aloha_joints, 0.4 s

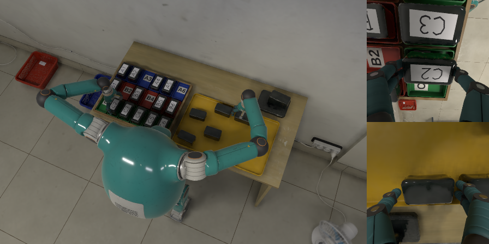R joints 63 60 -55 81 76 -83 -58, 524 -330 51, 0 -1 -100, 0 100 -1, 110, tips 0 -64 146, 12 63 147, -12 63 147. L joints 15 94 -26 124 -100 68 -140, 305 404 70, 0 -2 -100, -100 0 0, 91, tips 0 57 146, 12 -51 147, -12 -52 147. Torso joints 466. Base. Camera -327 -438 1753, 36 22 -90, 40 -91 -6
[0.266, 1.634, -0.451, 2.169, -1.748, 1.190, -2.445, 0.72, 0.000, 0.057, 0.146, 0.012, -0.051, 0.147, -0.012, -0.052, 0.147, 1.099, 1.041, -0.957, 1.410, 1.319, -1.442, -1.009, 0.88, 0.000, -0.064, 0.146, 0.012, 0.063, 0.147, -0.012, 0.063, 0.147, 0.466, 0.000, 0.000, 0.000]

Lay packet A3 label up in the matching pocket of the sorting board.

[0.270, 1.592, -0.477, 2.150, -1.793, 1.193, -2.444, 0.60, 0.000, 0.043, 0.147, 0.012, -0.039, 0.147, -0.012, -0.039, 0.147, 1.089, 1.031, -0.961, 1.400, 1.310, -1.428, -1.012, 0.88, 0.000, -0.064, 0.146, 0.012, 0.064, 0.147, -0.012, 0.063, 0.147, 0.467, 0.000, 0.000, 0.000]
